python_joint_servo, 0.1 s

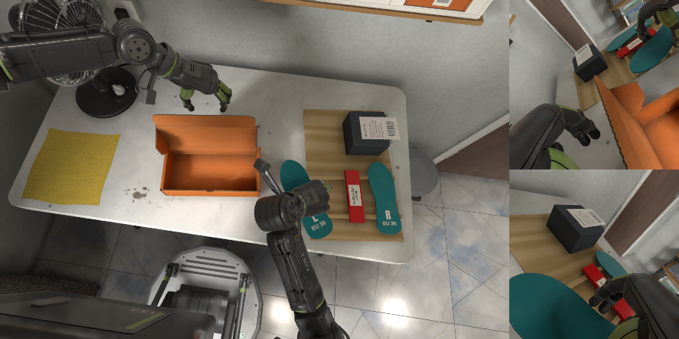R joints -3 25 -16 130 -17 -105 74, 374 -297 114, 12 0 -99, 54 -84 7, 70, tips 15 4 124, 24 89 125, 6 89 125, -10 43 56, -22 42 51. L joints 96 18 -109 75 120 -43 -33, 539 -23 228, 0 1 -100, -23 97 1, 62, tips 15 -8 124, 24 -86 125, 6 -86 126, -10 -40 66, -21 -40 60. Torso joints 453. Base. Camera 173 -187 809, 35 4 -94, 14 -99 1
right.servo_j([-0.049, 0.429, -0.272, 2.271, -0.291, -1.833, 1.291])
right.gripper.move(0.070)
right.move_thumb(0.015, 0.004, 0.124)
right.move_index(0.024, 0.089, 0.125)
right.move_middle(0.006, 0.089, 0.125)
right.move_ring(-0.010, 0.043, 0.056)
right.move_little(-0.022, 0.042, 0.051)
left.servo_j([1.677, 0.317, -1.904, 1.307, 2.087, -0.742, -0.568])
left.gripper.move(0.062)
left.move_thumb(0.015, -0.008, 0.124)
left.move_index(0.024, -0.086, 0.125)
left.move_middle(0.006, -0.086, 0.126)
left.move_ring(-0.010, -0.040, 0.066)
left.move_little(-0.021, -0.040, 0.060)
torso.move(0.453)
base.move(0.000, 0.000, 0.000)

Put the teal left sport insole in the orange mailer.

right.servo_j([-0.067, 0.456, -0.368, 2.357, -0.296, -1.811, 1.251])
right.gripper.move(0.055)
right.move_thumb(0.016, 0.016, 0.124)
right.move_index(0.023, 0.081, 0.125)
right.move_middle(0.006, 0.083, 0.125)
right.move_ring(-0.011, 0.043, 0.055)
left.move_middle(0.006, -0.087, 0.126)
left.move_little(-0.021, -0.040, 0.059)
